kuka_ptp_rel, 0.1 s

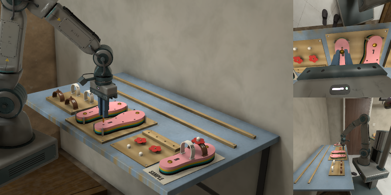R joints 50 4 0 129 0 48 -37, 283 -262 88, -1 1 -100, 21 98 0, 14. Torso joints 393. Base. Camera -775 -1236 719, 75 55 -37, 60 -80 3

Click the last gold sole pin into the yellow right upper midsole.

PTP_REL {A1 -0.02, A2 0.19, A3 -0.01, A4 0.20, A5 0.00, A6 -0.39, A7 0.02}
GRIP(0.5)
